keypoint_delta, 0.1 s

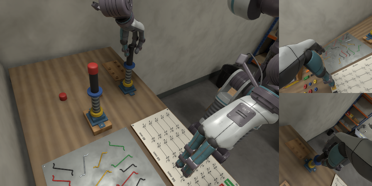R 8 416 693, 1 100 -1, 63 0 78, 29, tips 21 33 153, 34 83 154, 9 83 155. L 203 390 220, 0 100 0, 84 0 55, 119, tips 21 13 152, 30 -130 154, 6 -130 154. Base. Camera 644, 8 69 72, 99 -11 0

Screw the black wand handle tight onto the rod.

R501499500504500503490500502t500500500i500499500m500500500 L500499500500501501500500501 B500500500
